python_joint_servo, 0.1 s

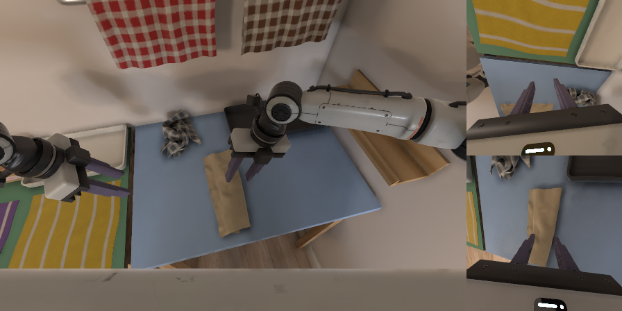R joints 73 28 -91 99 83 -69 -122, 413 -16 71, -7 30 -95, 19 -93 -31, 50. L joints 88 83 -110 126 81 -52 -17, 377 288 99, 21 -29 -93, 86 51 4, 50. Torso joints 378. Base. Head 0 56. Camera 141 0 574, 56 0 -83, 0 -100 0
right.servo_j([1.266, 0.490, -1.584, 1.725, 1.452, -1.196, -2.137])
right.gripper.move(0.050)
left.servo_j([1.544, 1.454, -1.917, 2.192, 1.416, -0.915, -0.300])
left.gripper.move(0.050)
torso.move(0.378)
base.move(0.000, 0.000, 0.000)
head.move(0.000, 0.976)

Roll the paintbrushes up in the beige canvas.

right.servo_j([1.272, 0.494, -1.579, 1.726, 1.462, -1.204, -2.141])
